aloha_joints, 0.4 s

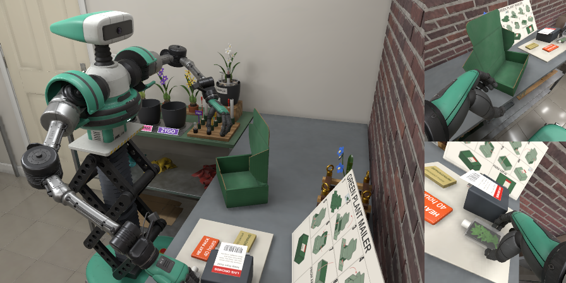R joints 43 68 -53 63 101 -34 -21, 545 -524 879, 8 13 -99, 100 -1 8, 53, tips 15 12 124, 24 79 126, 6 79 126, -10 40 66, -21 39 60. L joints 82 86 -93 132 73 -35 46, 397 171 1015, -7 -42 -90, -97 23 -3, 51, tips 15 -14 125, 21 -80 126, 4 -80 125, -12 -81 121, -28 -83 110. Torso joints 331. Base. Camera 869 -1102 1650, -32 83 -45, 94 34 -4
[1.425, 1.495, -1.623, 2.310, 1.277, -0.613, 0.807, 0.53, 0.015, -0.014, 0.125, 0.021, -0.080, 0.126, 0.004, -0.080, 0.125, -0.012, -0.081, 0.121, -0.028, -0.083, 0.110, 0.744, 1.184, -0.927, 1.092, 1.771, -0.593, -0.362, 0.55, 0.015, 0.012, 0.124, 0.024, 0.079, 0.126, 0.006, 0.079, 0.126, -0.010, 0.040, 0.066, -0.021, 0.039, 0.060, 0.331, 0.000, 0.000, 0.000]

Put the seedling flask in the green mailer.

[1.425, 1.495, -1.623, 2.310, 1.278, -0.613, 0.806, 0.54, 0.015, -0.014, 0.125, 0.021, -0.080, 0.126, 0.004, -0.080, 0.125, -0.012, -0.081, 0.121, -0.028, -0.083, 0.109, 0.744, 1.185, -0.927, 1.093, 1.771, -0.592, -0.362, 0.37, 0.016, 0.025, 0.123, 0.023, 0.073, 0.125, 0.006, 0.072, 0.125, -0.010, 0.040, 0.063, -0.020, 0.039, 0.057, 0.331, 0.000, 0.000, 0.000]
